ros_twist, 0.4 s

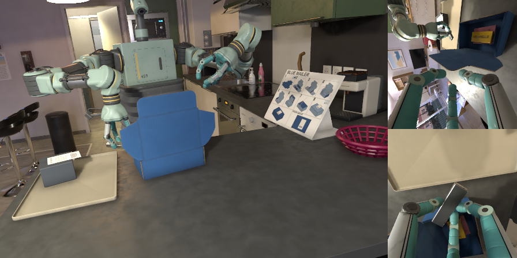R 459 -289 123, -1 0 -100, -60 80 0, 23, tips 0 -28 146, 10 11 143, -11 11 143. L 596 17 321, -7 -81 -58, -44 55 -71, 29, tips 0 23 147, 20 -11 146, -19 -11 146. Base. Camera 1443 -477 451, -85 43 -30, 48 87 -9

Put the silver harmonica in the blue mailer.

right_twist: {linear: {x: 0.042, y: 0.175, z: -0.009}, angular: {x: 0.00, y: 0.01, z: 1.20}}
right_gripper: {position: 0.008}
right_thumb: {thumb_x: 0.000, thumb_y: 0.000, thumb_z: 0.000}
right_index: {index_x: 0.000, index_y: 0.000, index_z: 0.000}
right_middle: {middle_x: 0.000, middle_y: 0.000, middle_z: 0.000}
left_twist: {linear: {x: -0.001, y: 0.001, z: 0.001}, angular: {x: 0.00, y: 0.00, z: 0.00}}
left_gripper: {position: 0.030}
left_thumb: {thumb_x: 0.000, thumb_y: 0.000, thumb_z: 0.000}
left_index: {index_x: 0.000, index_y: 0.000, index_z: 0.000}
left_middle: {middle_x: 0.000, middle_y: 0.000, middle_z: 0.000}
cmd_vel: {linear: {x: 0.000, y: 0.000}, angular: {z: 0.000}}
